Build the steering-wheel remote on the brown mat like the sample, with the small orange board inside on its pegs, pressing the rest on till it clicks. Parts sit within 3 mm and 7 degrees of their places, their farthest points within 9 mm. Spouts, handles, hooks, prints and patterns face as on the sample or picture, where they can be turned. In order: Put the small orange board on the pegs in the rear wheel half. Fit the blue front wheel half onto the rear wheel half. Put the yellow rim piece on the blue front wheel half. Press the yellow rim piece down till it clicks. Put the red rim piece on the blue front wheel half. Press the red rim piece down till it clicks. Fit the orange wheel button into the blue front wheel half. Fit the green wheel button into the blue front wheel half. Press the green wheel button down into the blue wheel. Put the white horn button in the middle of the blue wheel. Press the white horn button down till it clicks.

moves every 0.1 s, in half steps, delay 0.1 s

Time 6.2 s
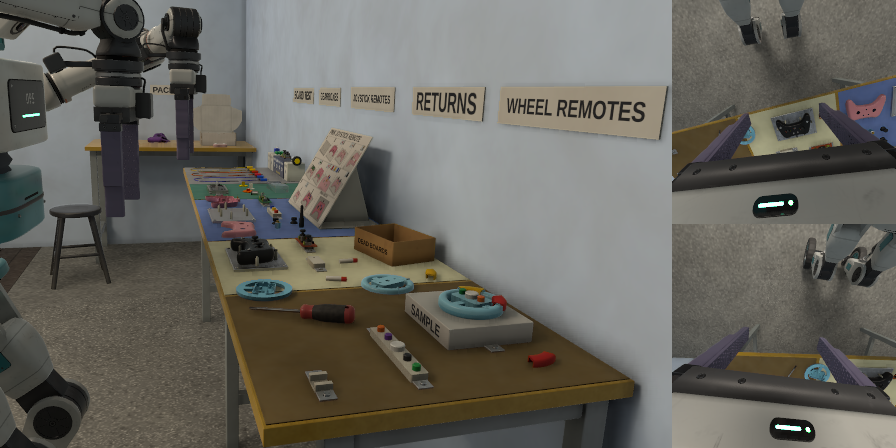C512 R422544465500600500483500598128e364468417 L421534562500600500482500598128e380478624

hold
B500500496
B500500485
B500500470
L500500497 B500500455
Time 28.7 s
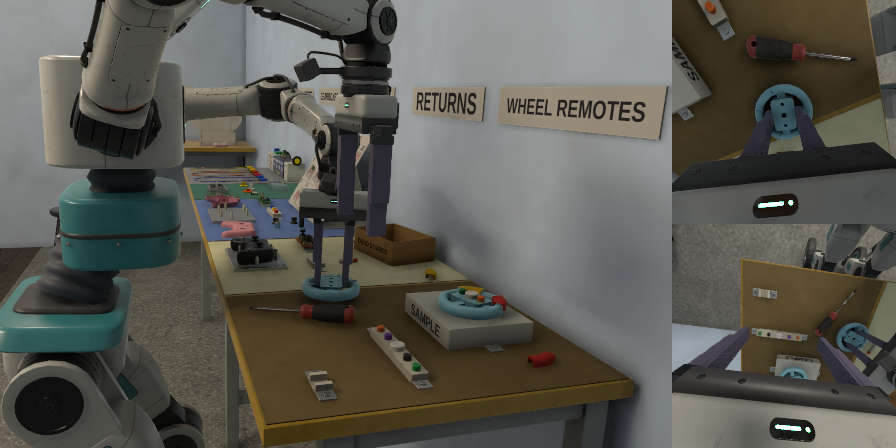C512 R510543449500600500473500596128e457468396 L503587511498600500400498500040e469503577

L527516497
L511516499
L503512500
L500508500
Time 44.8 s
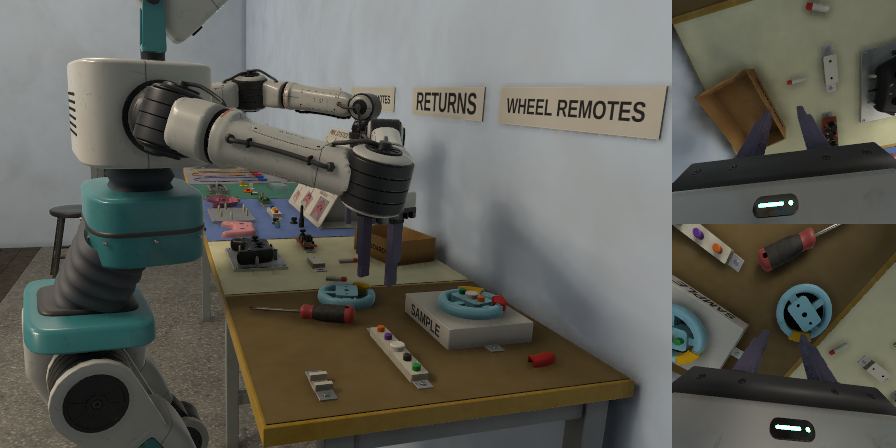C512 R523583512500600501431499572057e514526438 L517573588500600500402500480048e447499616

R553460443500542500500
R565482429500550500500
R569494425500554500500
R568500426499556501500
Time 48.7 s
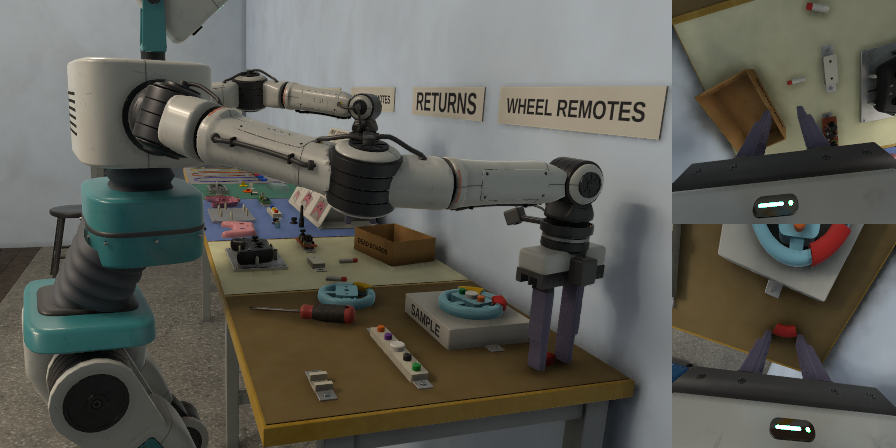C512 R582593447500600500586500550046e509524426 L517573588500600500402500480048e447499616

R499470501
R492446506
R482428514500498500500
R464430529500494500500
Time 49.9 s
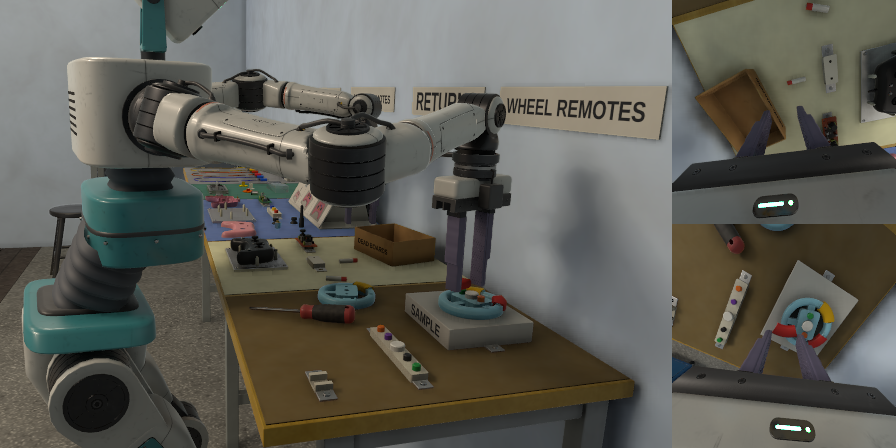C512 R554572470501600500580500560046e504518416 L517573588500600500402500480048e447499616

R422500564500492503500
R423500563500492503500
R424504561501492501500
R426510563501492501500
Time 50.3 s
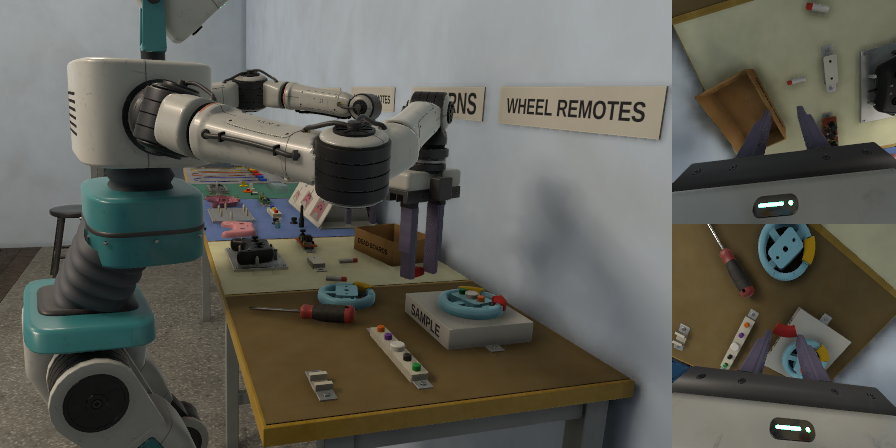C512 R535572486500600500576500565046e506519418 L517573588500600500402500480048e447499616

R427520561501492501500
R439538550499492501500
R454554537500494500500
R473550521501494501500
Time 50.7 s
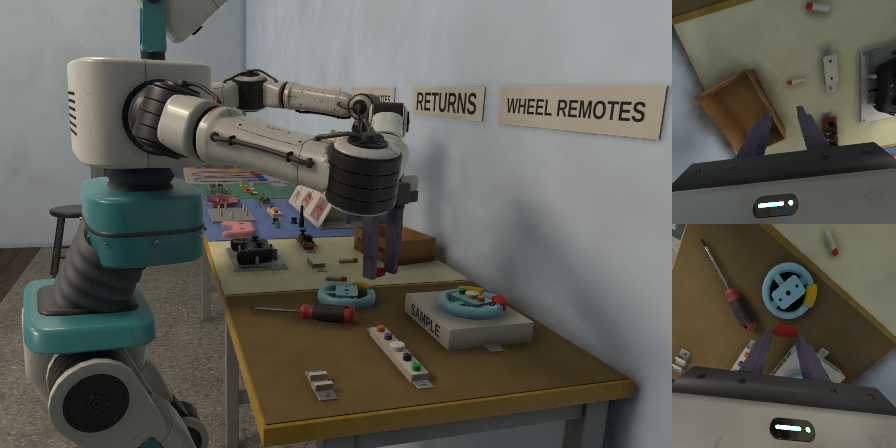C512 R521578498500600499572500570046e509523425 L517573588500600500402500480048e447499616

R491534508
R499516501
R500506500
hold
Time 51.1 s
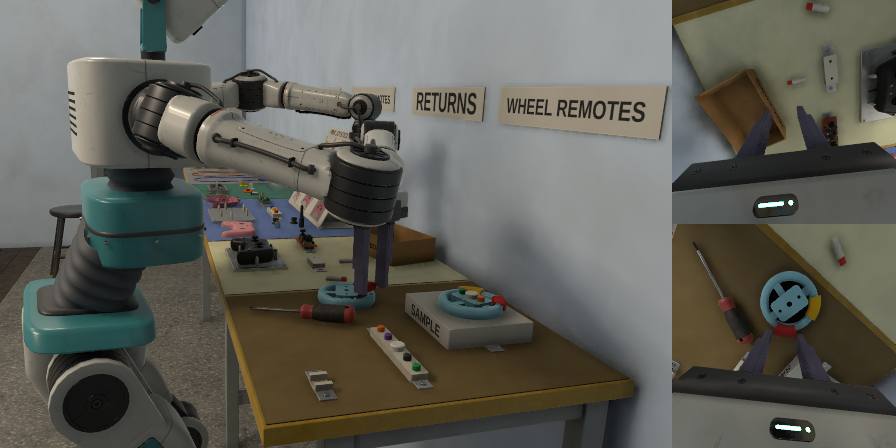C512 R519585500500600500570500571046e509526426 L517573588500600500402500480048e447499616

hold
R503510500
R503520500501498499500
R501522499
R500518500500500500500
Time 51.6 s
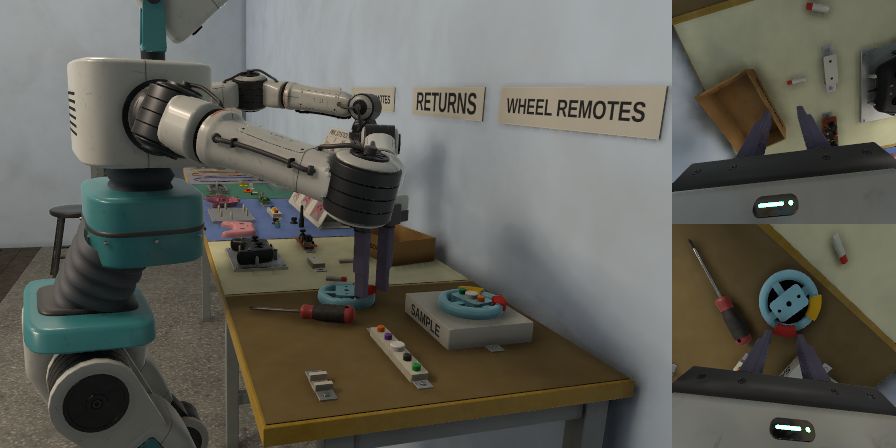C512 R519587500500600500570500571046e509527426 L517573588500600500402500480048e447499616

R500514500
R500512500
hold
R500506500
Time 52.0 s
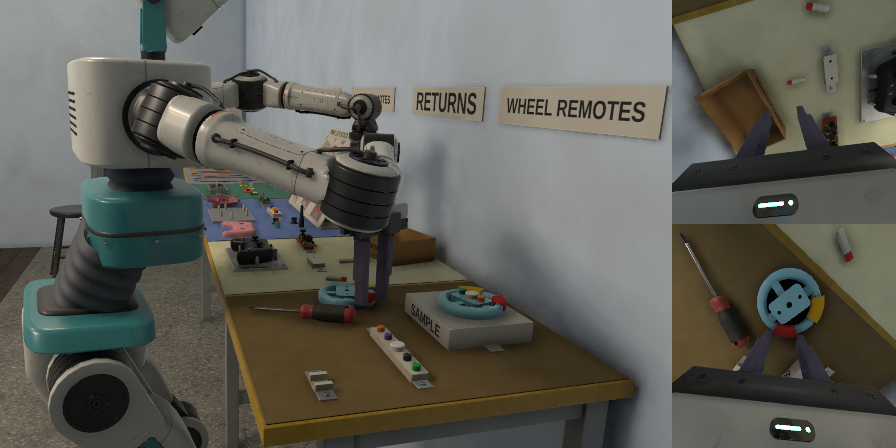C512 R519590500500600500570500571046e508528426 L517573588500600500402500480048e447499616

hold
hold
R500506500500500500510
R500506500500500500507
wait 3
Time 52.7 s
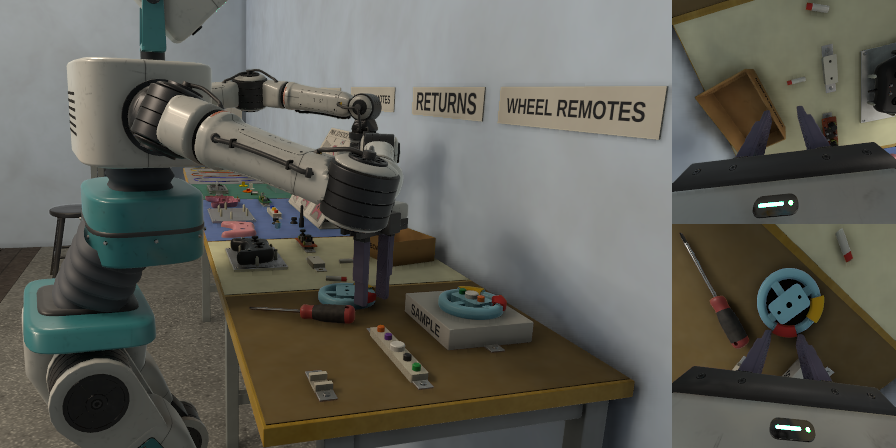C512 R519590500500600501570499571056e508528426 L517573588500600500402500480048e447499616

hold
R500490500
R500476500
R502474507
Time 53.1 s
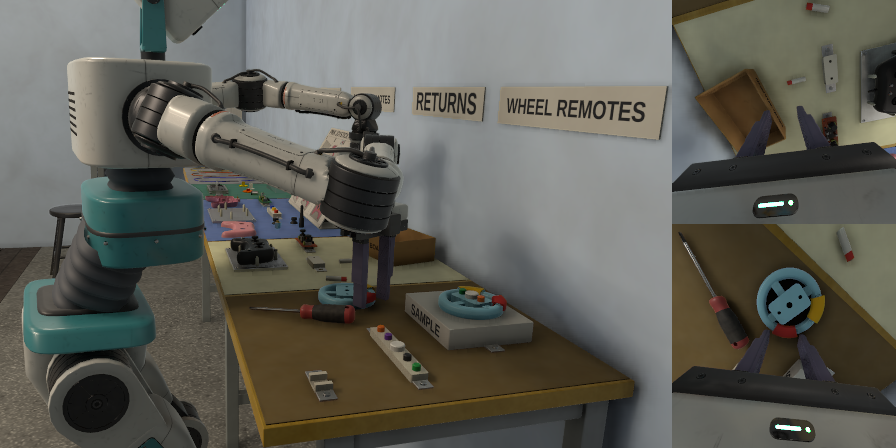C512 R519591500500600500570500571053e508528426 L517573588500600500402500480048e447499616

R508484521
R512494532
R512502538
R510512531
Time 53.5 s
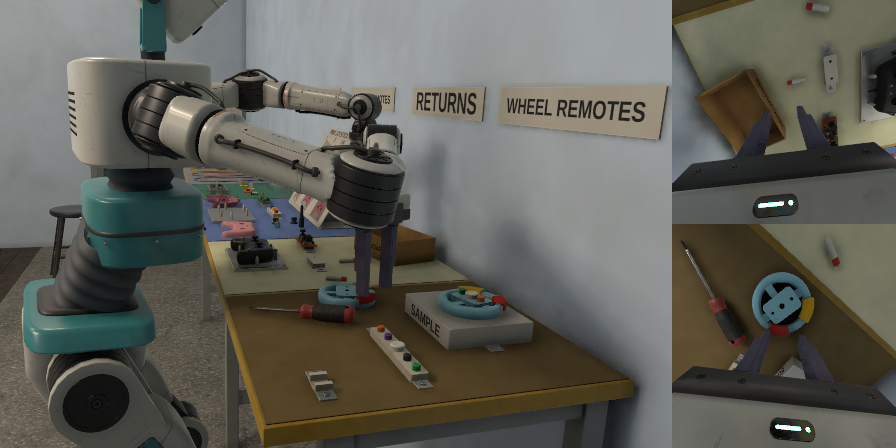C512 R521586504500600500570500571053e511528430 L517573588500600500402500480048e447499616

R505522515500500500500
R502530504
R500540500
R500546500
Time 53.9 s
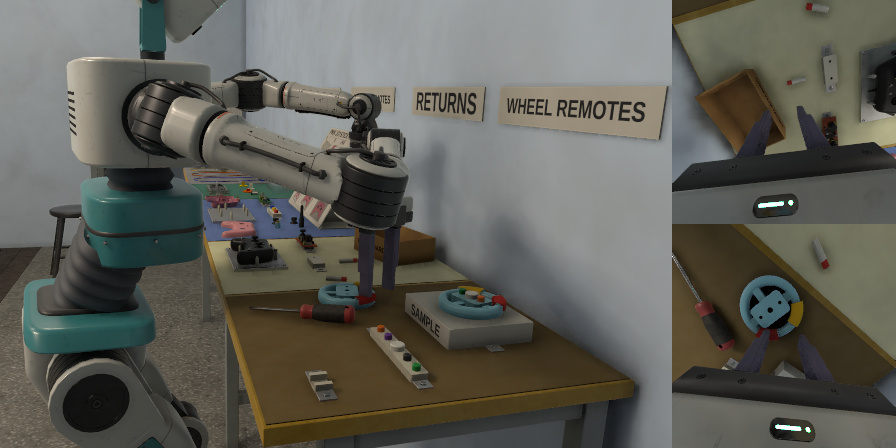C512 R522588508500600500570500571053e512529434 L517573588500600500402500480048e447499616

hold
R500530500
R500504500
R500484500
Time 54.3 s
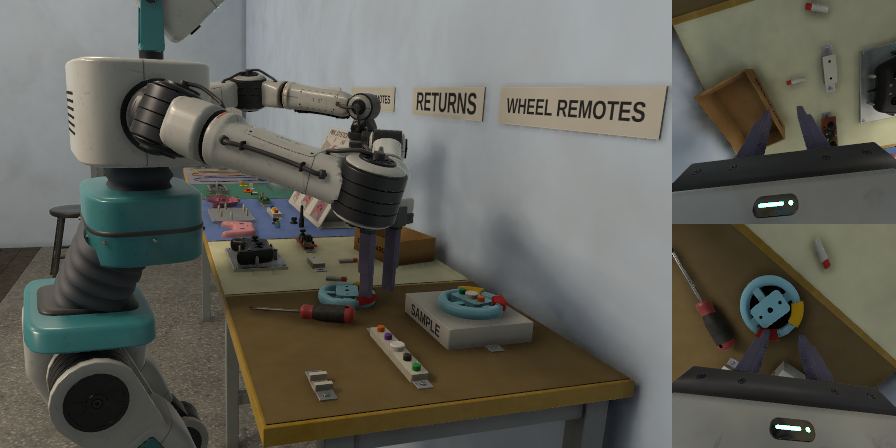C512 R522589508498600498570503572053e512529435 L516573588500600500402500480048e447499616

R500470500
R499468483503502497500
R500478452501504499500
R501488426500510500500
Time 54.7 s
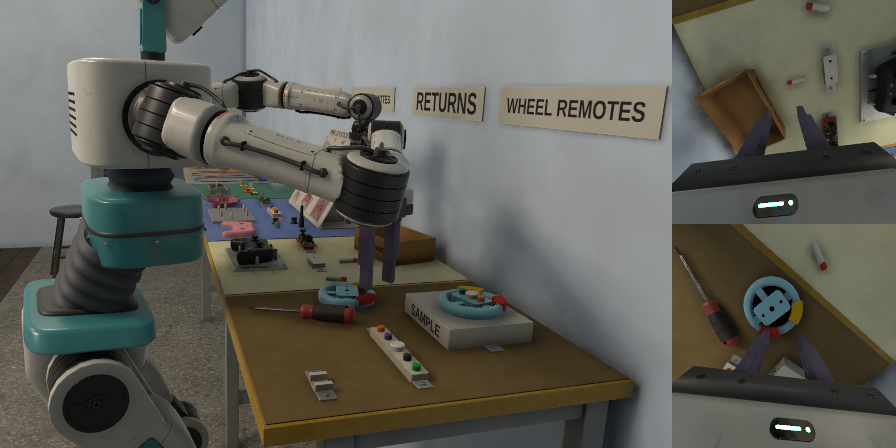C512 R522584507500600500570500571053e512528433 L517573588500600500402500480048e447499616

R499494414500514500500
R499498408500516500500
R500500406500518500500
R500502409499518501500
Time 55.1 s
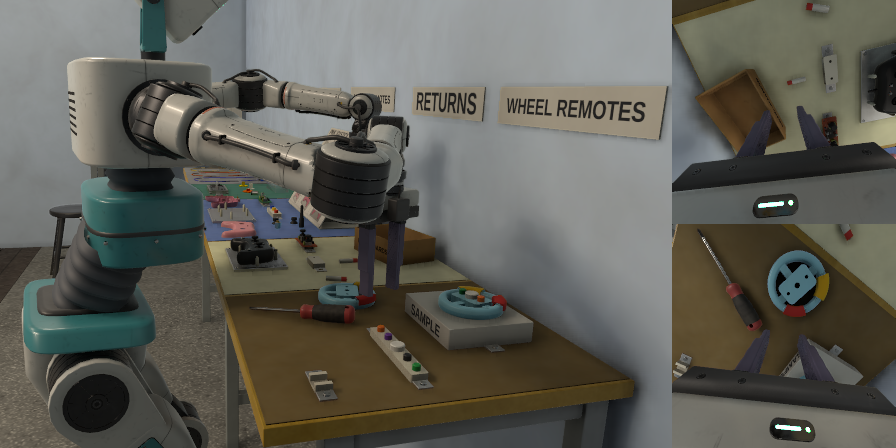C512 R522582489500600500577500564053e503523416 L517573588500600500402500480048e447499616

R501502415499518501500
R499506432500516500500
R497512458500512500500
R499512480
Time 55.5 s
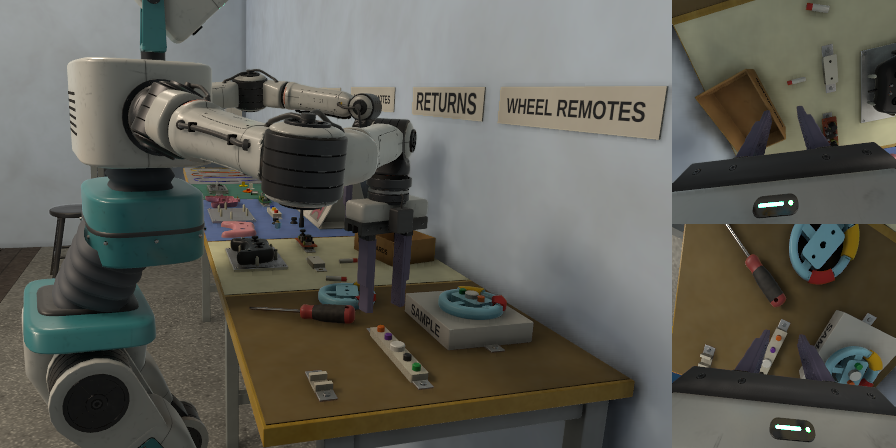C512 R521583471500600500585500553053e491517402 L517573588500600500402500480048e447499616

R501508493
hold
hold
hold
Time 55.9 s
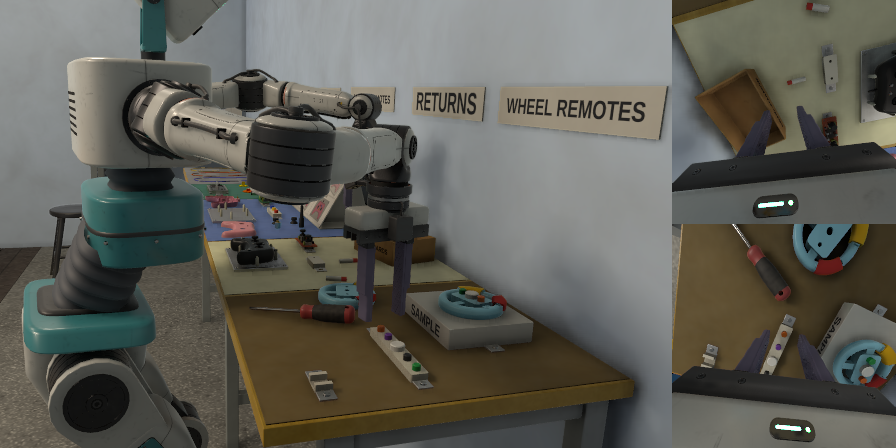C512 R521585468500600500586500551053e489516400 L517573588500600500402500480048e447499616

R500512503500502500470
R500526503
R500528500
R499522499
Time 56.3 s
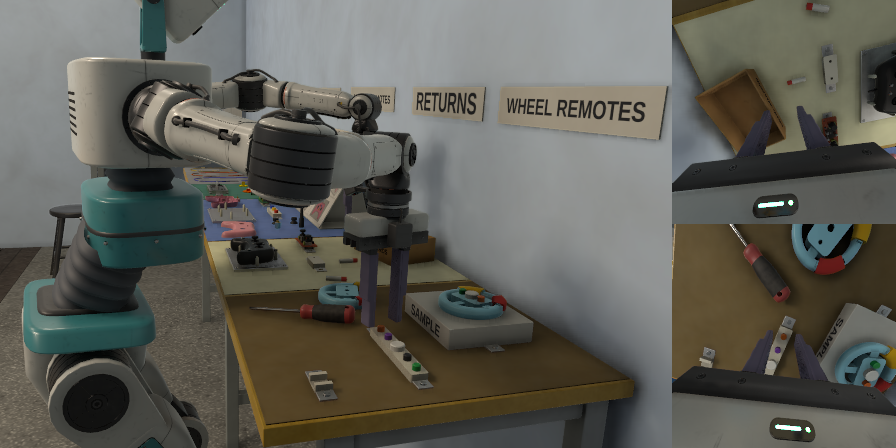C512 R521588468500600500586500551030e489516400 L517573588500600500402500480048e447499616

R500512500
hold
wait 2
R500500500500500500477
hold
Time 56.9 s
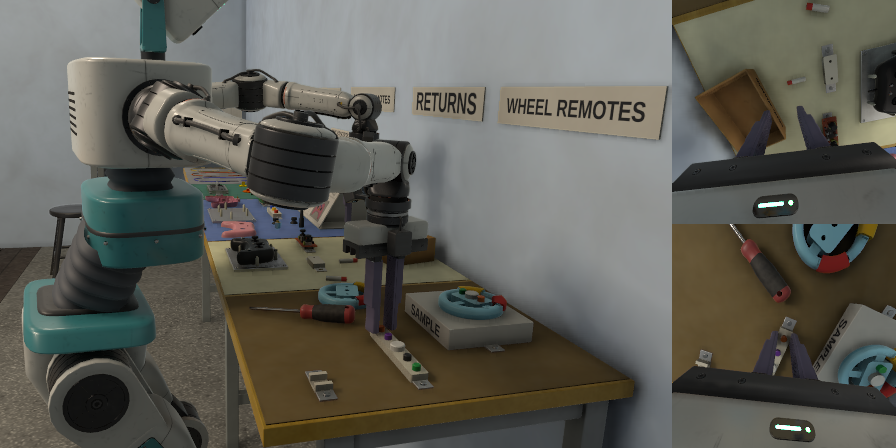C512 R521590468500600500586500551023e489517400 L517573588500600500402500480048e447499616

hold
hold
hold
hold
R500492500
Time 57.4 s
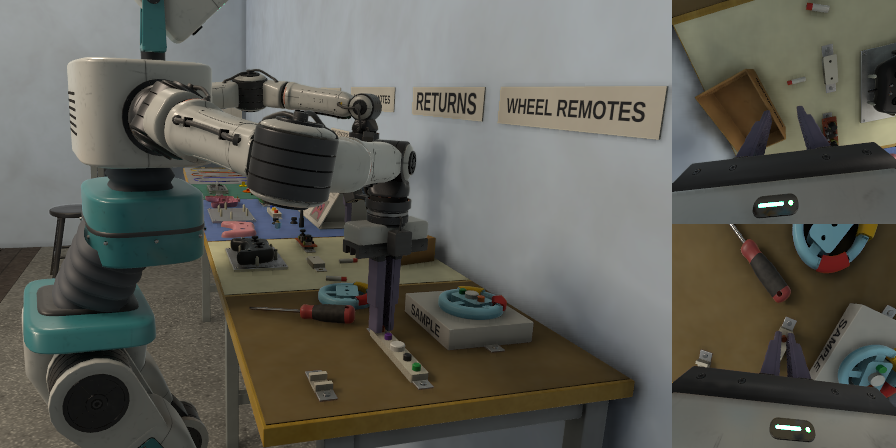C512 R521590468500600500586500551010e489517400 L517573588500600500402500480048e447499616

R500480500
R495466512
R488452535
R479458557e541510539
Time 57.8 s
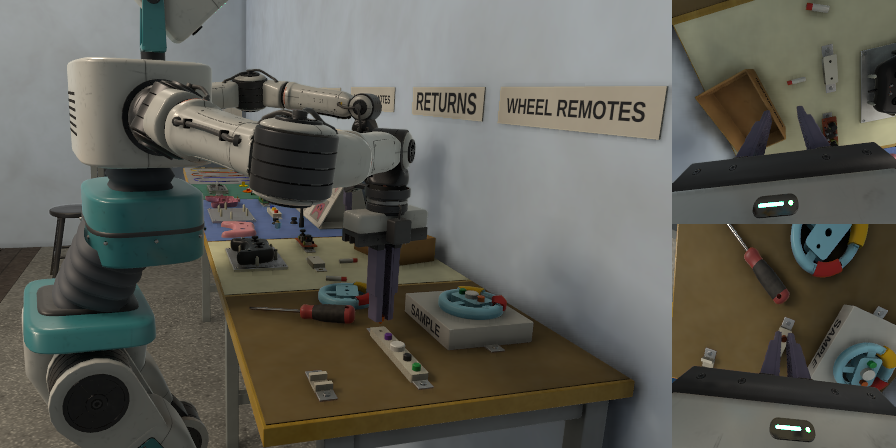C512 R521585470500600500586500550010e490516401 L517573588500600500402500480048e447499616

R472478577
R467492588
R466498593
R469502590
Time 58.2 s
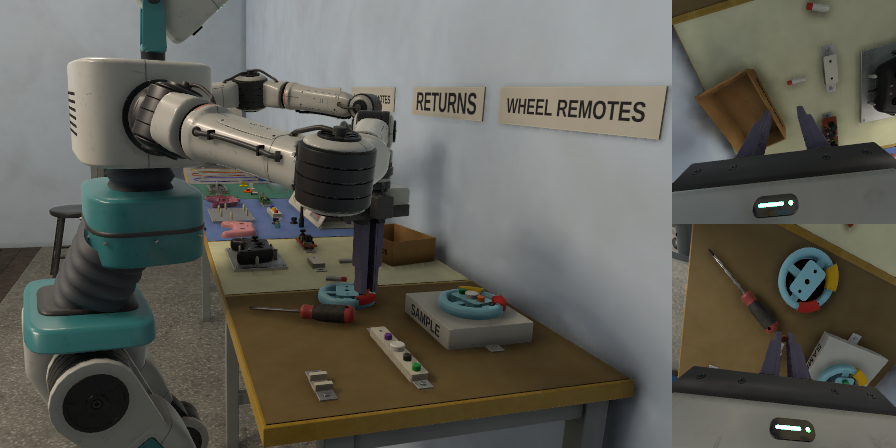C512 R515580487500600500586500551010e501521412 L517573588500600500402500480048e447499616

R470504585
R474506568
R484512542
R494514519
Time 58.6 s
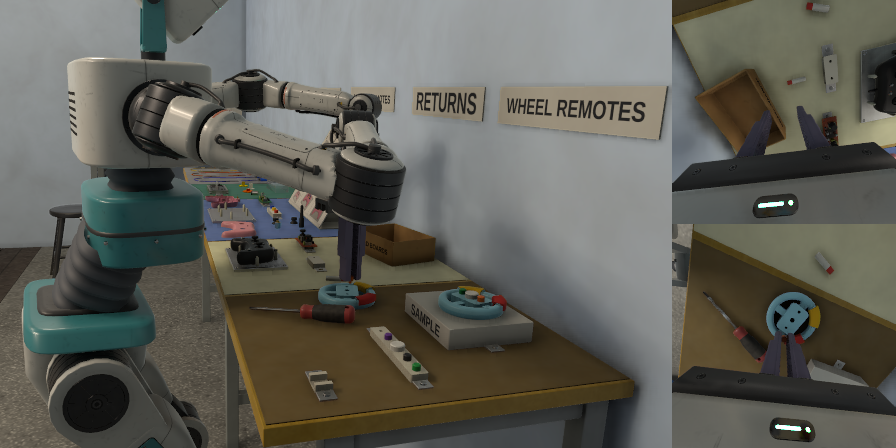C512 R509581504500600500586500551010e510527429 L517573588500600500402500480048e447499616

R498508506
hold
hold
hold
R500514500
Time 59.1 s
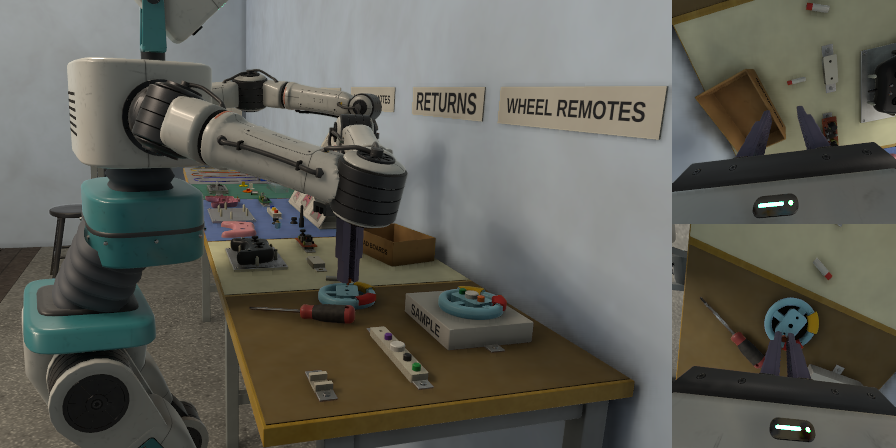C512 R508583505500600500586500551010e511528431 L517573588500600500402500480048e447499616

R501528501
R501526501
R500518500
R500516500
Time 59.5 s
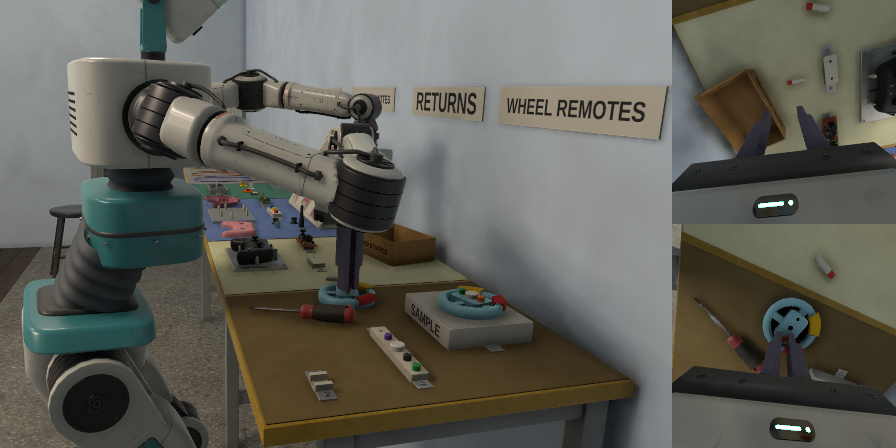C512 R508587506500600500586500551010e511529431 L517573588500600500402500480048e447499616

R500520500
R500528500
R500538500
R501538499
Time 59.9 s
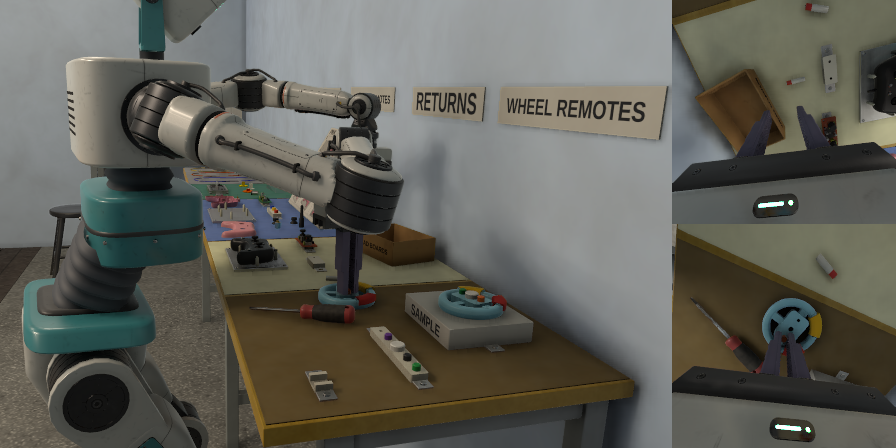C512 R508588506501600500586499551010e510530431 L517573588500600500402500480048e447499616

R501530499499500501500
R501516499
R501500499
R501498499
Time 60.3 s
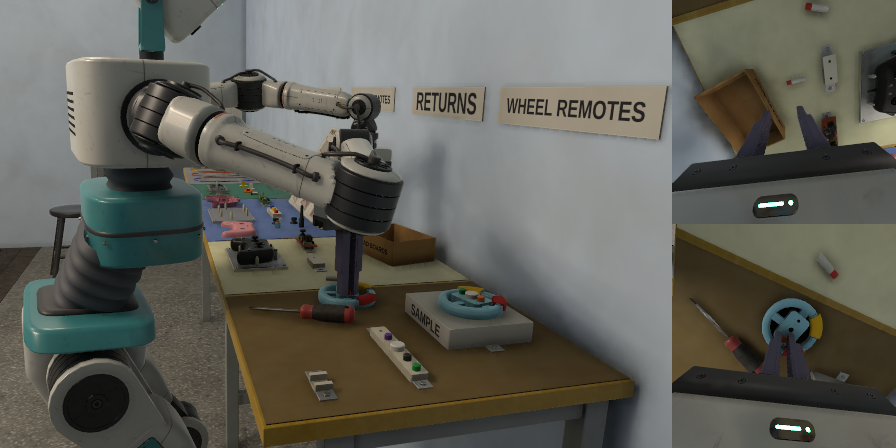C512 R508589506500600500586500551011e510530431 L516573588500600500402500480048e447500616

R500498500
hold
hold
R500498500500500500513
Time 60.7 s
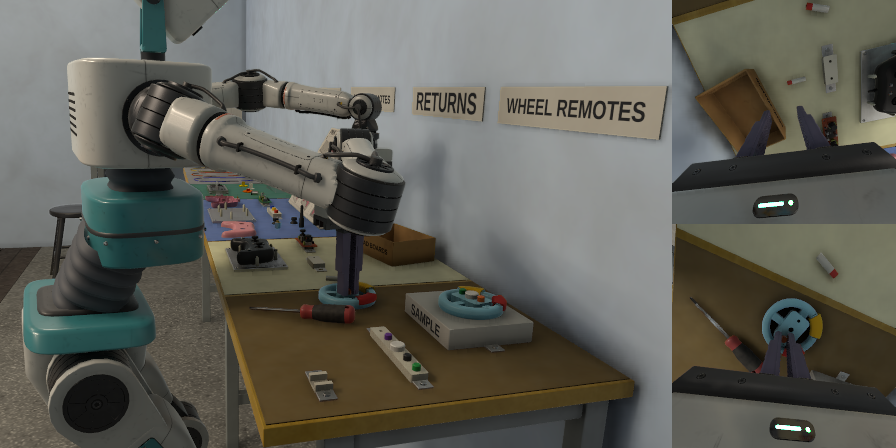C512 R509589506500600500586500551010e510530431 L517573588500600500402500480048e447499616

hold
hold
hold
R500498500
R500488500
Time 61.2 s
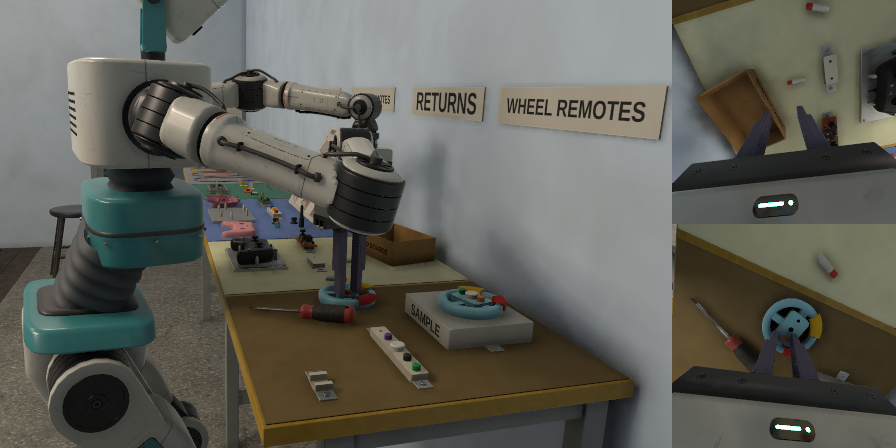C512 R508588506500600500586500551023e510530431 L517573588500600500402500480048e447499616

R502476494
R511472470
R521476441
R526488419
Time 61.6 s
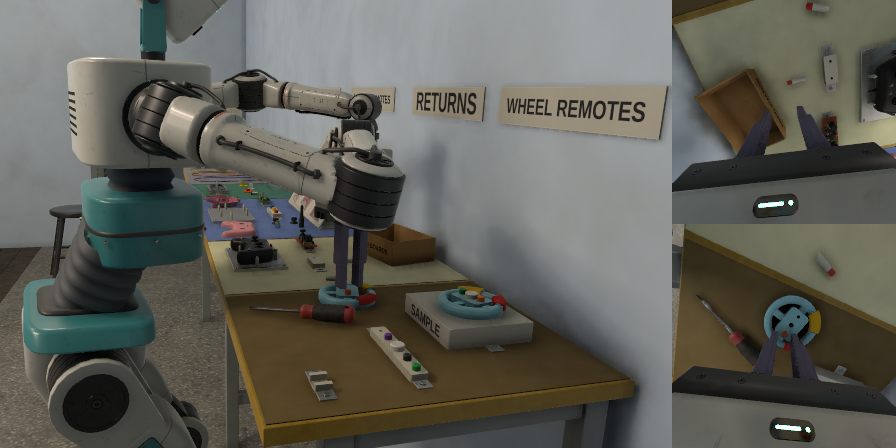C512 R509584503500600500586500551023e510528429 L517573588500600500402500480048e447499616

R529496410
R531500407
R531500407
R531500407
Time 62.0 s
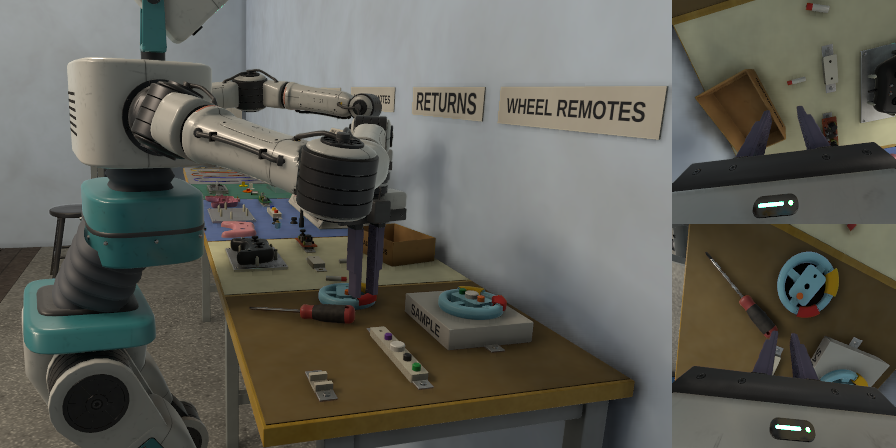C512 R515582484500600500586500551023e499522411 L517573588500600500402500480048e447499616

R531500407
R531500407
R531500407
R531500407
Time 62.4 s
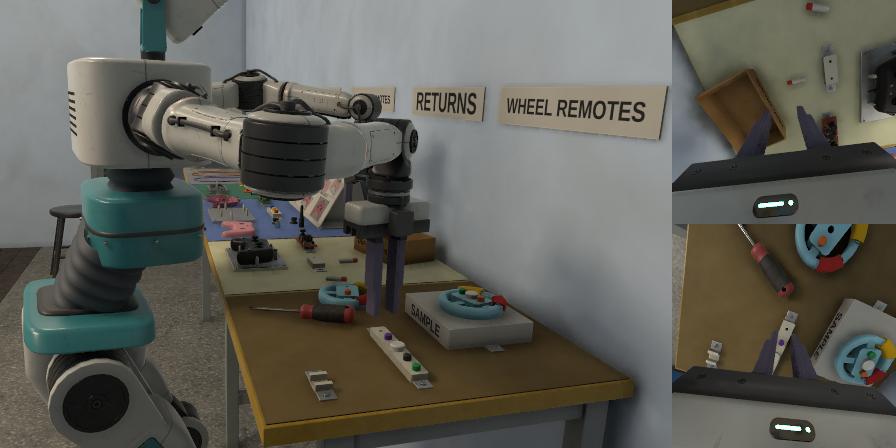C512 R522582463500600500586500551023e486513397 L517573588500600500402500480048e447499616

R533502409
R530502412
R526502422
R519508445
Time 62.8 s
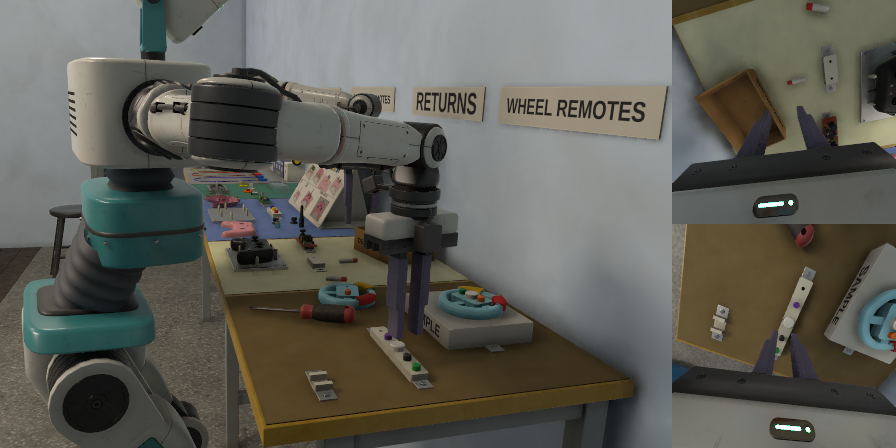C512 R528582446500600500586500551023e475506391 L517573588500600500402500480048e447499616

R509514468e491502495
R503512487
hold
R500500500
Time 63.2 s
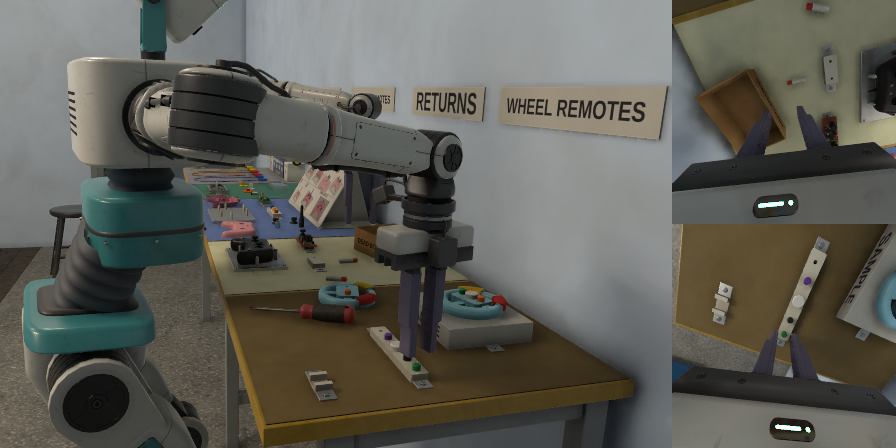C512 R531584435500600500586500551023e472505390 L517573588500600500402500480048e447499616

hold
R500502500
R499514501
R499524501
R499526501
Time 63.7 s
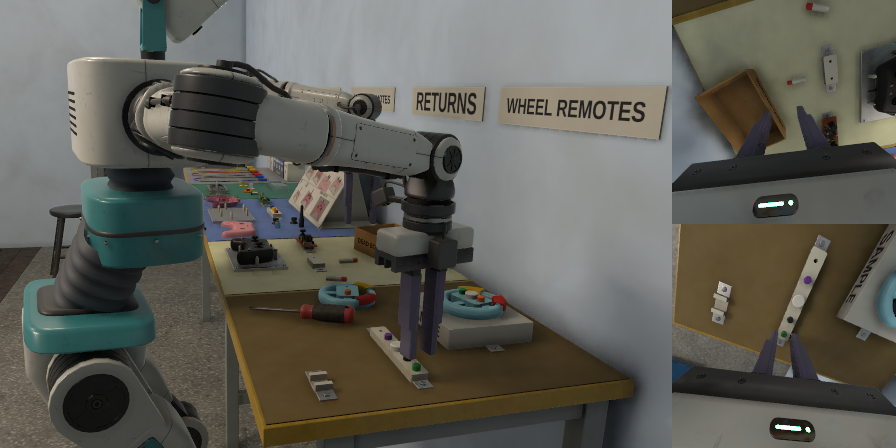C512 R531585435500600500586500551023e472505390 L517573588500600500402500480048e447499616

R500522500
R500512500
hold
hold
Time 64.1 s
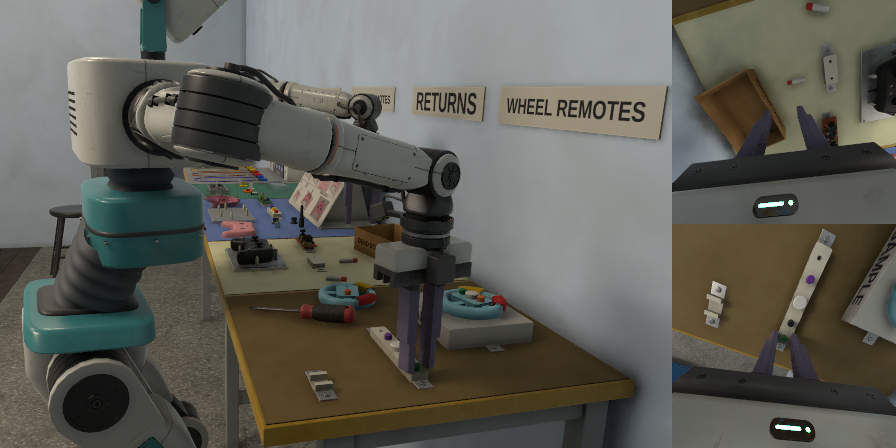C512 R531590435500600500586500551023e473506390 L517573588500600500402500480048e447499616

R500500500500500500477
hold
hold
hold
R500498500
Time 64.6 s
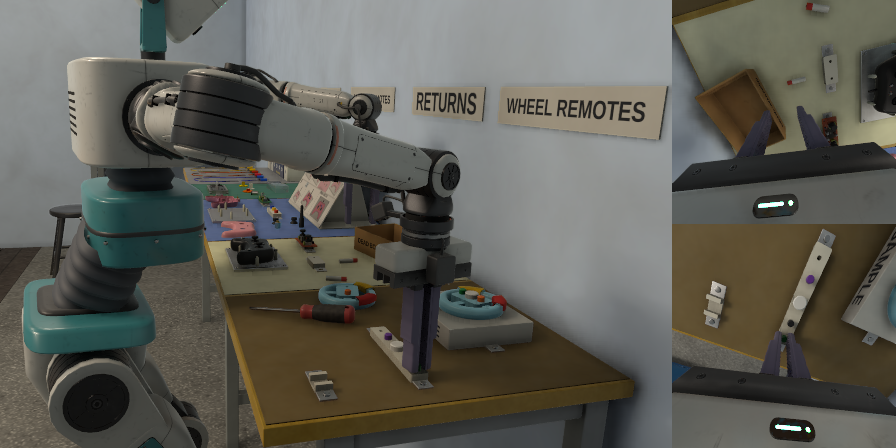C512 R531590435500600500586500551011e473506390 L517573588500600500402500480048e447499616

R500486500
R499472504
R493458523
R486452549
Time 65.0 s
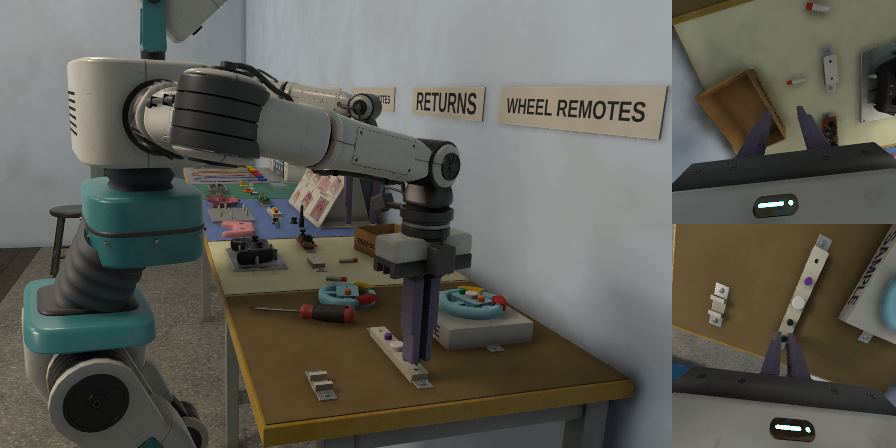C512 R531586436500600500586500551010e473506390 L517573588500600500402500480048e447499616

R479468572
R473488588
R472498595
R473498597
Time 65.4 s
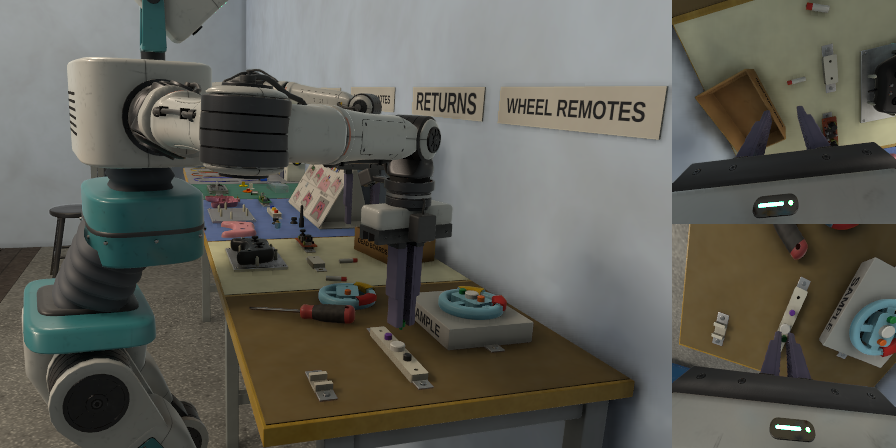C512 R526580453500600499586500551010e478509393 L517573588500600500402500480048e447499616

R472500595
R472500595
R472500595
R472500595e562532569
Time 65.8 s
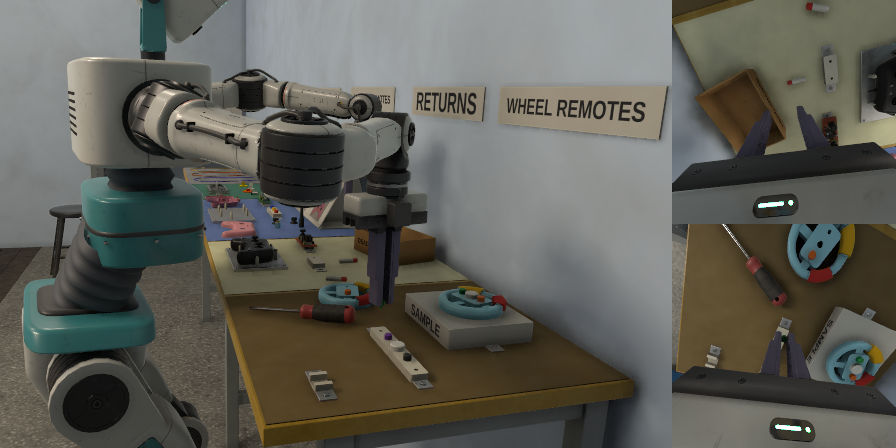C512 R521580471500600499586500551010e492517402 L517573588500600500402500480048e447499616

R472502595e560526574
R472500595
R472500595
R472500592
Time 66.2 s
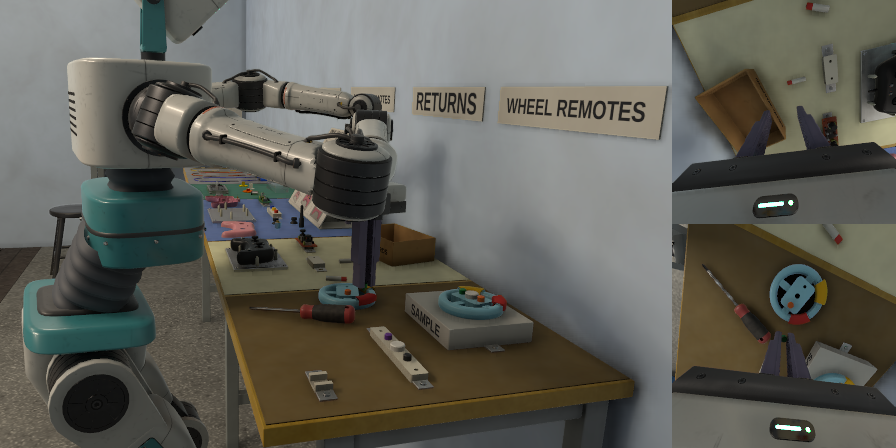C512 R514580495500600499586500551010e505523419 L517573588500600500402500480048e447499616

R473502588
R475504582
R484510558
R492516530
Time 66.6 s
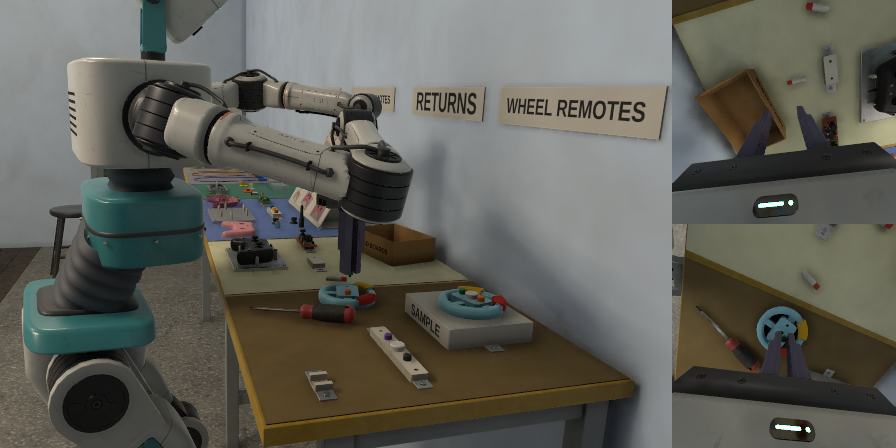C512 R509581514500600499586500551010e514528439 L517573588500600500402500480048e447499616

R495512512
hold
hold
hold
R503512500
